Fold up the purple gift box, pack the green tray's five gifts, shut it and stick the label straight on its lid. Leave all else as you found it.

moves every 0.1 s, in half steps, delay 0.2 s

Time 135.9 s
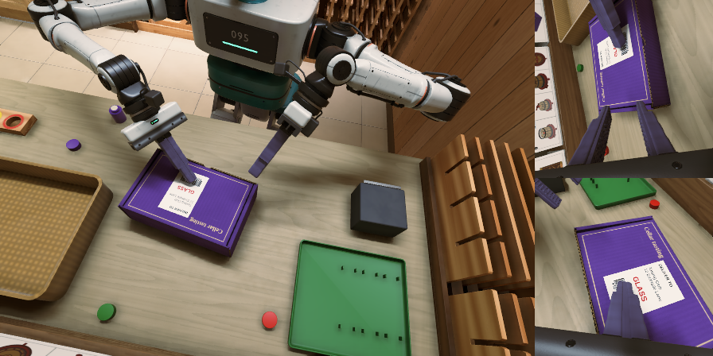C562 R467655331548574452429500429000e381614415 L505637329448572454526564572040e611612367

hold
R482472505503500501540
R462436514e487470526
R437426523e474472544 Le503494505
R419446531e467488557
R409458534
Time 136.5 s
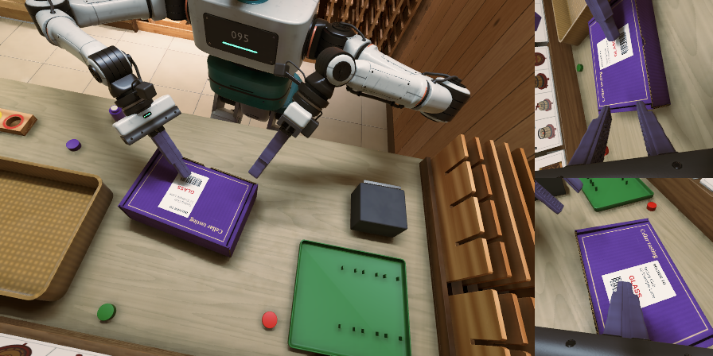C562 R461646333547574452429500429000e378610421 L505638329448572454526564572040e611612367

R407464535
R407466535
R413468532
R447480520
R482494505
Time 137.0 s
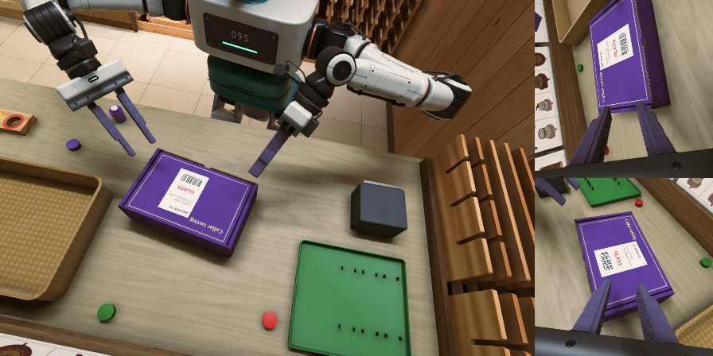C562 R436635343548574452429500429040e370611438 L505638329448572454526564572040e611611367

hold
hold
hold
hold
hold
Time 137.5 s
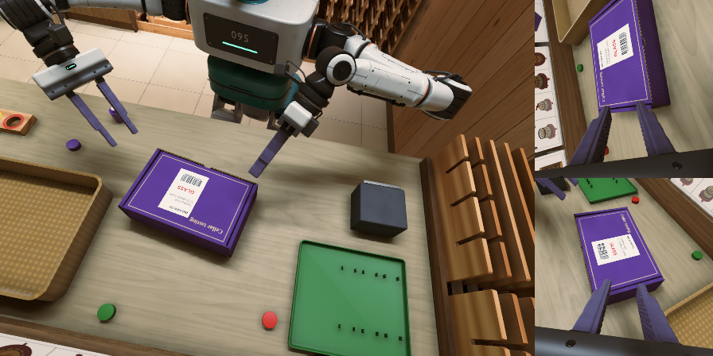C562 R432633344548574453429500429040e370611439 L505638329448572454526564572040e611611367

hold
hold
hold
hold
hold
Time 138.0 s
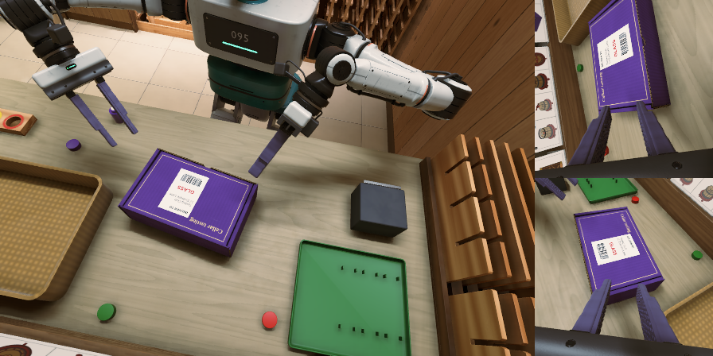C562 R432633344547574453429500429040e370611439 L505638329448572454526564572040e611611367

hold
hold
hold
hold
hold
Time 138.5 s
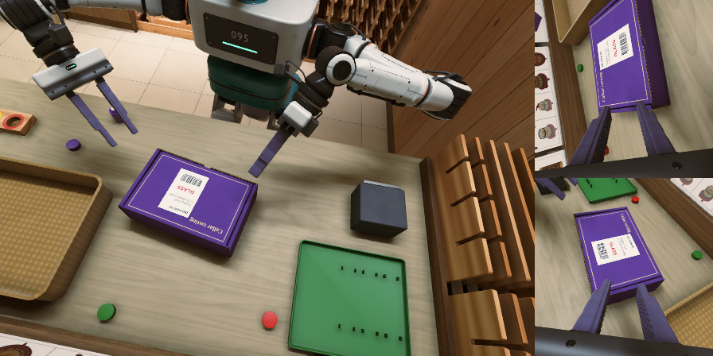C562 R432633344547574453429500429040e370611439 L505638329448572454526564572040e611611367

done
